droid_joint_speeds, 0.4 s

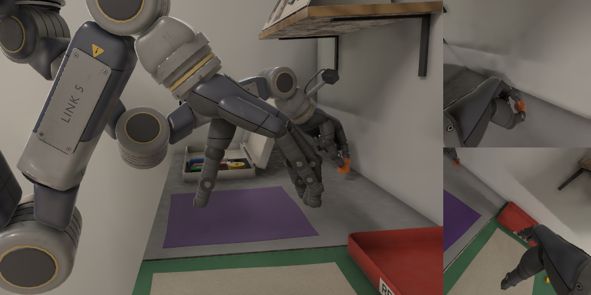R joints -32 30 28 122 -17 -110 -8, 449 -159 132, 0 0 -100, 100 0 0, 96, tips 15 -12 123, 21 106 124, 4 106 125, -13 107 122, -28 104 102. L joints -23 52 48 65 -34 -58 36, 708 238 55, 33 -30 -90, -67 -75 0, 11, tips 15 -27 124, 15 -63 125, 7 -44 65, -10 -41 58, -22 -40 52. Torso joints 549. Base. Camera 396 -544 274, 5 97 -22, 100 -6 -5

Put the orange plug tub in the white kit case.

[0.00, 0.00, 0.00, -0.01, 0.00, 0.01, 0.00, 0.00, 0.000, 0.000, 0.000, 0.000, 0.000, 0.000, 0.000, 0.000, 0.000, 0.000, 0.000, 0.000, 0.000, 0.000, 0.000, -0.58, -0.37, 0.06, 0.91, -0.14, -0.48, 0.29, 1.00, 0.000, 0.000, 0.000, 0.000, 0.000, 0.000, 0.000, -0.001, -0.006, 0.000, -0.003, -0.003, -0.001, -0.003, -0.003, 0.001, 0.000, 0.000, 0.000]
